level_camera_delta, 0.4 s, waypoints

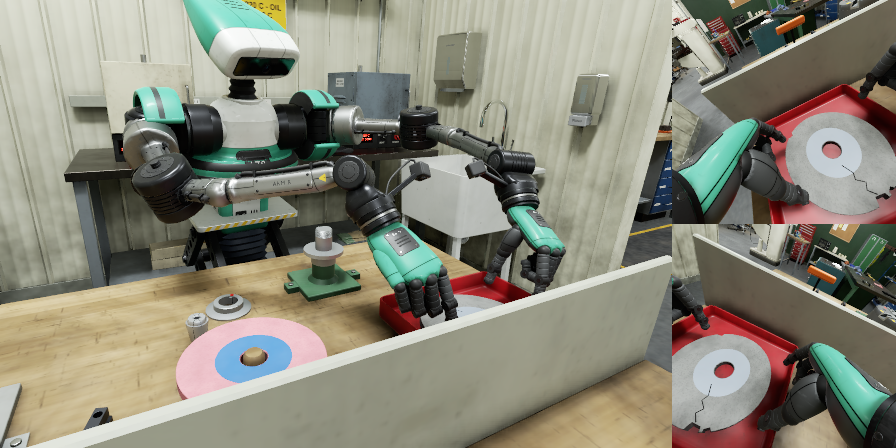R 139 303 504, 25 96 12, 46 -1 -89, 59, tips 21 -4 125, 18 95 127, 6 44 74, -10 41 66, -22 39 59. L 302 308 587, -24 96 -12, -45 0 89, 54, tips 20 2 126, 20 -92 127, 6 -43 75, -10 -40 66, -21 -39 59. Base. Camera 365, 1 33 95, 100 -2 0

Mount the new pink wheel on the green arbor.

R406463459502500497512t494492498i497510497m500500500r500500500l500500500 L413457462498500502517t495510497i496487497m500500500r500500500l500500500 B500500500
